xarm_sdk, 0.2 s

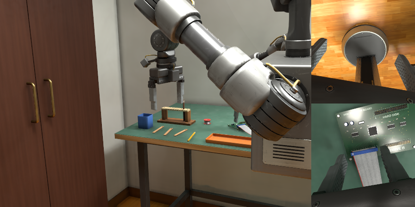R 373 -755 52, 13 -11 -98, -66 -75 0, 54. L 455 -46 288, 0 0 -100, -37 -93 0, 110. Camera -42 1032 556, 44 -87 -22, -90 -44 -4
right.set_servo_cartesian([372.7, -754.8, 51.7, -179.9, -10.1, -41.1])
right.set_gripper_position(419)
left.set_servo_cartesian([454.6, -45.6, 287.6, 180.0, 0.0, -21.8])
left.set_gripper_position(850)

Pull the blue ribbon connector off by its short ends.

right.set_servo_cartesian([371.5, -754.7, 34.3, -179.9, -10.2, -40.8])
right.set_gripper_position(415)
left.set_servo_cartesian([454.6, -46.0, 287.6, 180.0, 0.1, -21.9])
